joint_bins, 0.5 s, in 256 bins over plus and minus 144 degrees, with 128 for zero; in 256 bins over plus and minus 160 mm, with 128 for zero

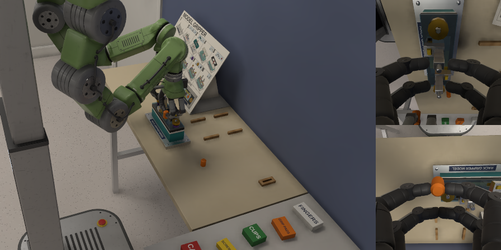R joints -26 -23 42 95 116 153 51, 366 -63 147, 0 -1 -100, 0 100 -1, 12, tips 19 -14 130, 18 14 131, -18 6 128, -18 -6 128. L joints -14 -16 31 97 140 140 -37, 398 58 130, -1 -23 -97, 100 -4 0, 22, tips 18 19 131, 18 -19 131, -18 -18 130, -18 18 130. Torso joints 821. Base. Camera -173 -1188 1050, 38 70 -60, 90 -42 8

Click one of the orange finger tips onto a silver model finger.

119 146 121 116 129 127 138 0 128 128 128 128 128 128 128 128 128 128 128 128 141 120 138 126 115 135 107 45 128 128 128 128 128 128 128 128 128 128 129 128 128 128 128 128
